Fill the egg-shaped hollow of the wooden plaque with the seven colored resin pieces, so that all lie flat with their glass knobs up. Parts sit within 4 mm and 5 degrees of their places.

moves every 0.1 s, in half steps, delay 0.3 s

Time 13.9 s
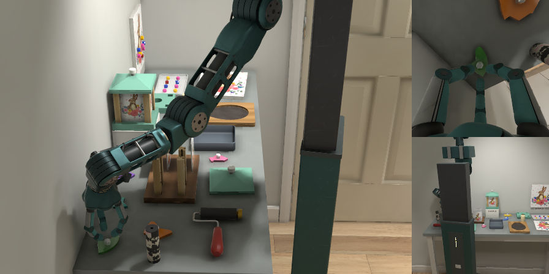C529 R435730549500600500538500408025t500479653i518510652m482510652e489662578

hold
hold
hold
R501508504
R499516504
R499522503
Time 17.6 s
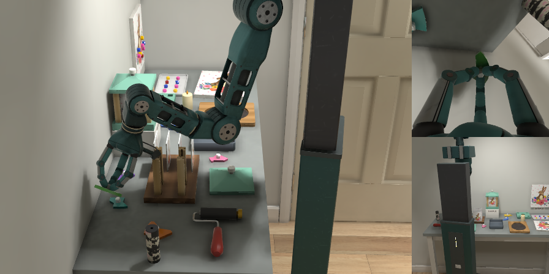C529 R436708575460572444497437422009t500488652i511507652m489507652e513688614

R536476610474540503500i485493492m516493491
R542484608473542501500i485494492m516493491
R546492602472542500500i485494492m516493491
R553498598470546498500i484494491m517493490
R560502595467550497500i484494491m517493490
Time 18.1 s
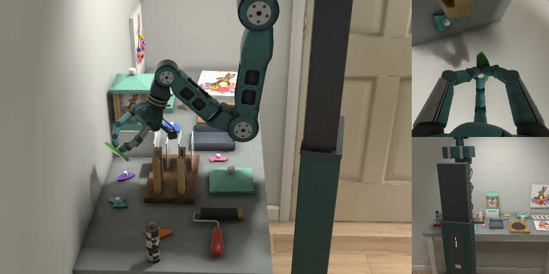C529 R442697604435553445480418446008t500490651i511506651m488507652e529691623

R564504594465556498500i484494492m517493491
R563504592463564499500i484495492m517494491
R561502591461570499500i484495492m517494491
R558502589463572499500i484495491m517494490
R558506588466574500500i484495491m517494490
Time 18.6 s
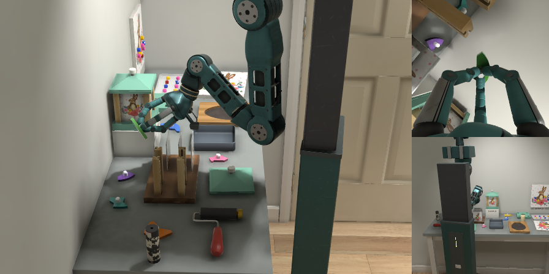C529 R457695631415540465463408486008t500490651i511506652m488507652e544690615

R558508588468576499500i484495491m517494490
R560510589468576499500i484496491m517494490
R561512586468574501500i484496491m518494490
R562518588467574502500i483496492m518494491
R562526592464574500500i483496492m517495491
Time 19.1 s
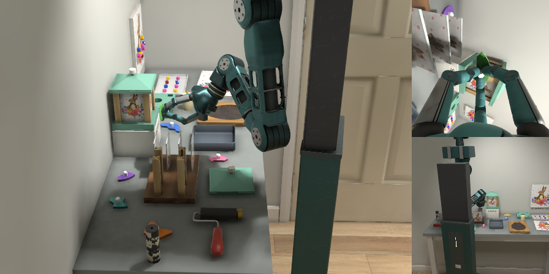C529 R473696657408536515473413541008t500490651i511507652m488507652e544688600

R559532596461572504500i483496492m517495491
R558536600459570504500i483496491m518494490
R555540603457568505500i483496491m518494490
R552542607455564506500i483496491m518494490
R552544607453562506500i483496491m518495490
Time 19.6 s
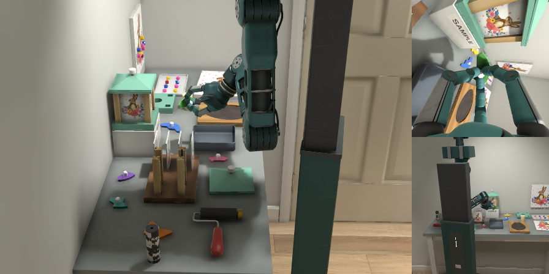C529 R490702683434548558515433573008t500490651i511507652m488507652e537689602

R552542607451560507500i483496491m518495490
R554538608447562507500i483496491m518495490
R560534606443566506500i483496491m518495490
R568526603439570503500t500510495i483497491m518495491
R575516600434574501500i482497491m518495491
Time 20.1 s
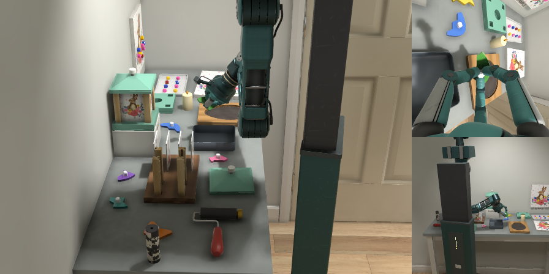C529 R505714712467572561563468571008t500490651i511507652m488507652e535691627

R577510587435576498500i482497491m518495491
R575508571439574497500i482497491m518495490
R560520548454558496500i482497491m519495490
R534544524475532496500i482497491m519495490
R511554502491512499500i482497491m519495490
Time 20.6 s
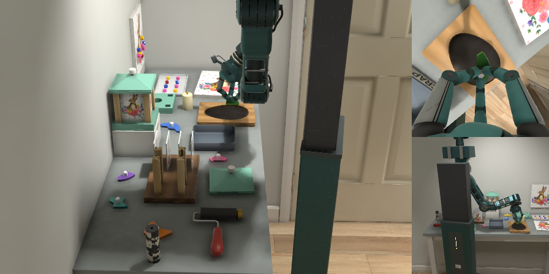C529 R525721738495597522597500524008t500490651i511506652m488507652e539679665

R501536496i482497491m519495490
R499516498t500509495i482497491m519495490
Ri482497491m519496490
R500502500i482498491m519496490
Ri482498491m519496490
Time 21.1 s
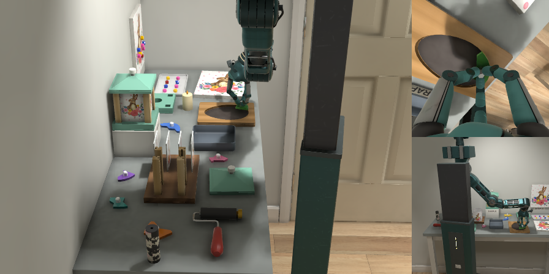C529 R534731744500600499600500495008t500490651i511506652m488507652e543670678

Ri482497491m519496490
Ri482497491m519496490
Ri482497491m519496490
Ri482497491m519496490
Ri482497491m519496490
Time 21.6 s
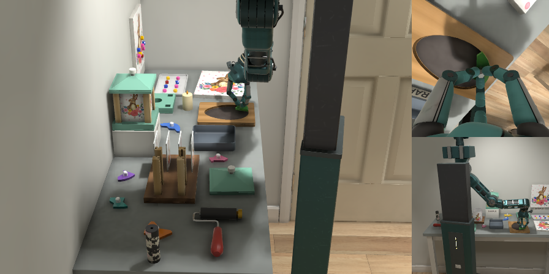C529 R534731744500600500600500495008t500490651i511506652m488507652e543670678

Ri482497491m519496490
Ri482497491m519496490
R499500498500498500500i482497491m519497490
R499502498500496500500i482497491m519497490
R499502496497494499500i482497491m519497490
R499504496497492499500i482497491m519497490
R497506499i482497491m519497490
R497508499500498500500i482497491m519497490
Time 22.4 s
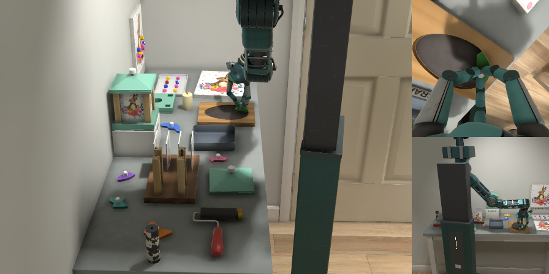C529 R534732744500600500600500497008t500490651i511506652m488507652e543670678

R499508498i482497491m519497490
R502508499i482497491m519497490
R503508501i482497491m519497491
R503506501i482497491m519497491
R502504499i482497491m519497491
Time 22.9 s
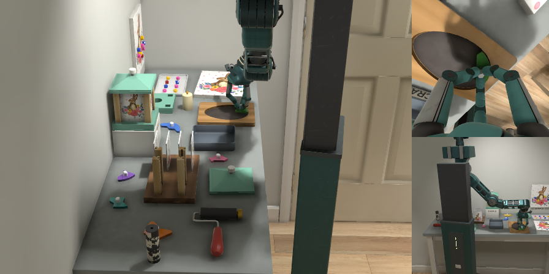C529 R533734743500600499600500501008t500490651i511506652m488507652e542669679

R500502500i482497491m519497490
Ri482497491m519497490
Ri482497491m519497491
Ri483497491m519497491
Ri482497491m519497491
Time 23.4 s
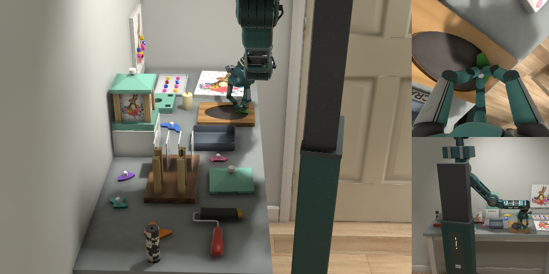C529 R534735744500600499600500501008t500490651i511506652m488507652e543669679

Rt499509495i482497491m519498491
Rt499509495i482497491m519498491
Rt499509495i482497491m519498491
Rt500505498i490498496m510498496
Rt500501500i499500500m501500500
Rt500499500i501500500m499500500
Rt500499500i501501500m499501500
Rt500498499i501501499m499501499
Rt500497499i502501499m498501499
Rt500494500i505503500m495503500
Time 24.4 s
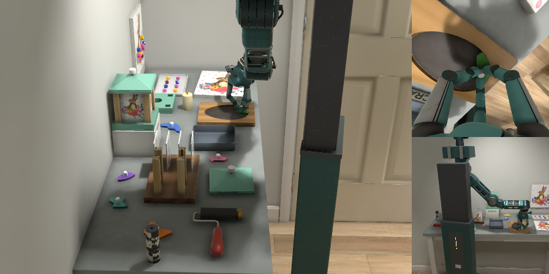C529 R534735744500600499600500501012t500488652i513507652m486508652e543669679

Rt500494501
Rt500495501m498501501
Ri502501501
R500494500
R500482500
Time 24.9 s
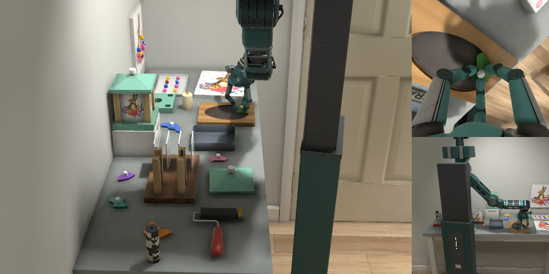C529 R534735744500600499600500501023t500481652i517510652m482510652e542669679

R497468499500498500500
R492458496
R477464489500492500500
R452480479500482500500
R424492468500472500500
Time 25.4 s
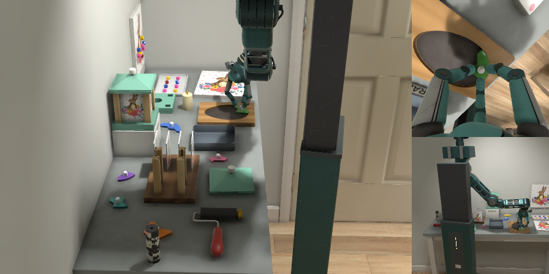C529 R533730744501600499600500501025t500480652i518511652m482510653e542669679

R402498459500464500500
R389500453500458500500
R387502452500456500500
R385500453501456502500
R385500453499454503500
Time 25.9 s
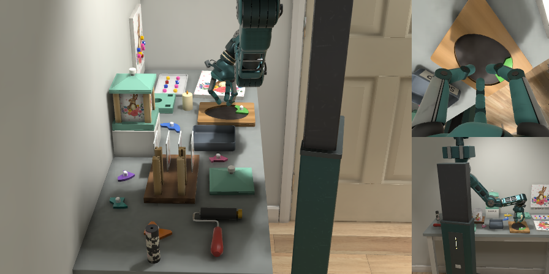C529 R515726736501600500597499525025t500480652i518511652m482510653e535673675

R387500452498454501500
R389500453500456500500
R402502459501462502500
R424506468499472503500
R452512479498482501500
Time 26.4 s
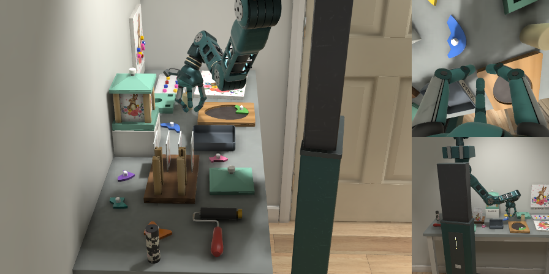C529 R484726723501600500578499563025t500480652i518511652m482510653e520674672

R478518491500490500500
R493520498
R500516500
R500508500
hold
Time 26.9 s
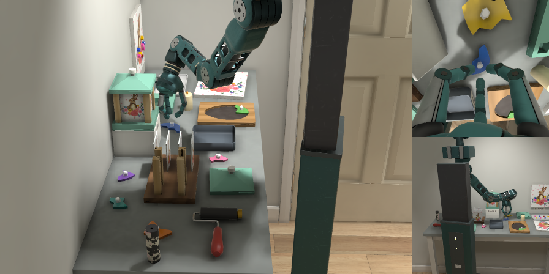C529 R469729717501600500564499577025t500480652i518511652m482510653e510671671

hold
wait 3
R499508498
R499518496
R501522496
R499522498
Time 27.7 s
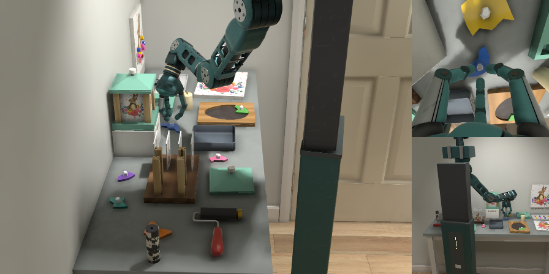C529 R469731717500600500564499577025t500480652i518511652m482510653e510671671

R500520500
R501516502
R500510500
R500504500t500502500i498499500m503498500
R500502500t500504500i496498500m505497500
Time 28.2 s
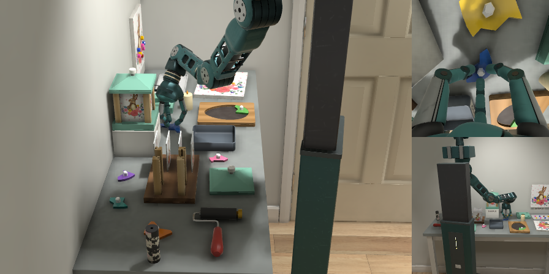C529 R469737716500600500564499577025t500480652i518511652m482510653e510671671

Rt500504500i496497500
Rt500504500i496497500m505497500
Rt500504500i496497500m505497500
R500502500498500501500t500504500i496497500m501500500
Rt500504500i499500500m499501500
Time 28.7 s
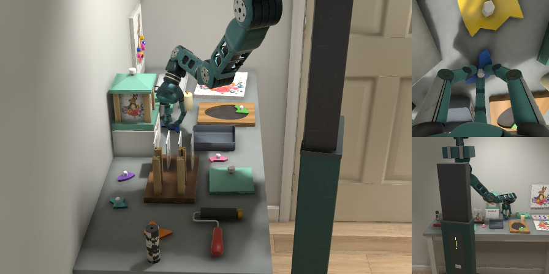C529 R469738716500600500564499577016t500484652i515509652m486508653e510671671

Rt500503498i494497497m507496497
Rt500508495i489493493m514492492
Rt500512493i483491490m518489489
R499500498t500509495i486492492m514492491
R499492498m514492492
R499482503504500501500
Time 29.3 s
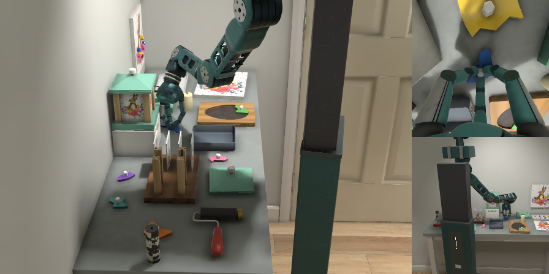C529 R469738716500600500564500577010t500487652i512507652m489506652e510671672

R507464519521496505500
R518450536539490509500
R536452557560478508500
R548464568576466504500t500510495i485492491m515491491
R549474552579452495500t500511494m516491490
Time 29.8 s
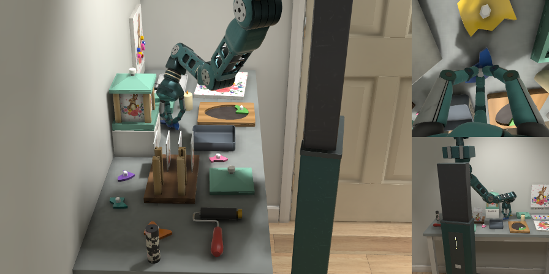C529 R469734718499600506563496578009t500487651i511507652m490506652e511673669

R543478529574442481500
R539484513564434470500i485491491
R534488507553430459500
R535490508543428450500
R536492510532428441500
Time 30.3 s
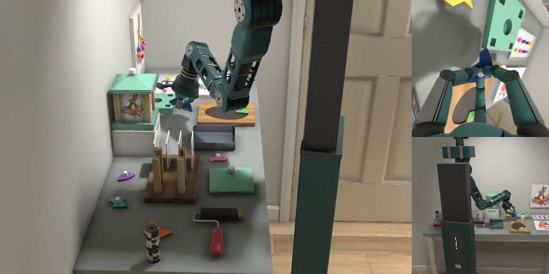C529 R480724733485577562532444577008t500487651i511507652m490506652e521685652

R536496512519428436500
R536500512508430433500
R538500512494432432500
R541498513483434432500
R546498515469440433500
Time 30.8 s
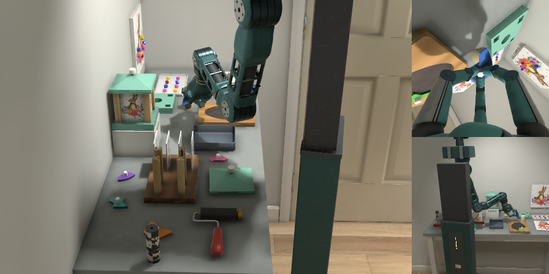C529 R490721736469563571454425547008t500487651i511507652m490506652e525688645

R547500517457448435500
R535512515450464450500
R521524511448480468500
R513532506453488477500
R506538500467494485500
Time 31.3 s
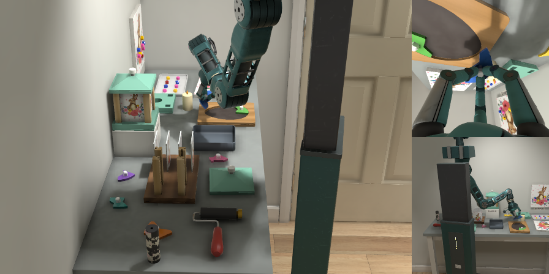C529 R502721739483591538403477512008t500487651i511507652m490506652e519681660

R504538494480498492500
R502526493490500497500
R501512496
R498504501
R500502500
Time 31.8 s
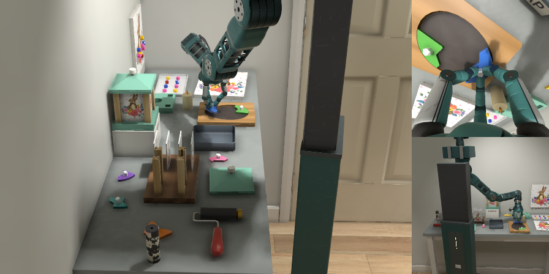C529 R506730739500600501400500505008t500487651i511507652m490506652e513667678

R500502500
hold
hold
hold
R498500501501498502500
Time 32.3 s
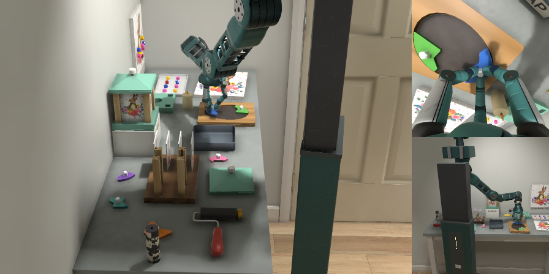C529 R506732739500600500400500505008t500487651i511507652m490506652e513666679

R496502501501496502500
R498504501
R497506499
R498508501
R498508501
R498506501
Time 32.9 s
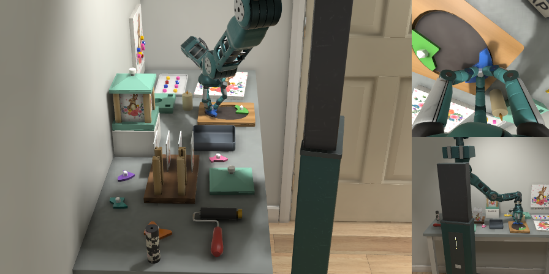C529 R506733739499600500400499503008t500487651i511507652m490506652e513666678

R497506499
hold
hold
hold
R500500500
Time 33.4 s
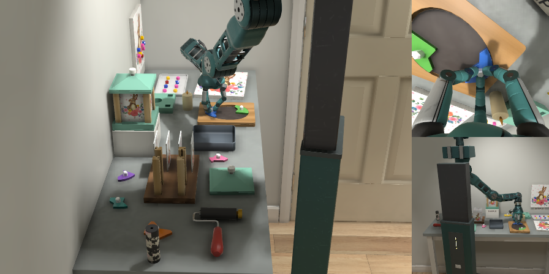C529 R505735739499600500400499503008t500487651i511507652m490506652e512666679

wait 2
Rt500508496i488494493m512493493
Rt500503499i496498498m504498498
Rt500499500i501500500m499500500
Rt500499500i501501500m499501500
Rt500498500i501501500m499501500
Rt500498500i502501500m498501500
Rt500495500i504502500m495503500
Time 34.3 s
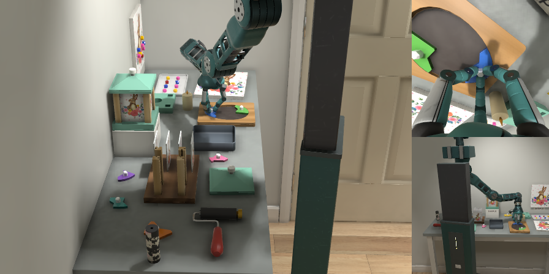C529 R505735739499600500400499503011t500486652i512507652m489506652e512666679

Rm495503500
Ri503502500
hold
Rt500499500m499501500
R500492500498500501500
R497480499
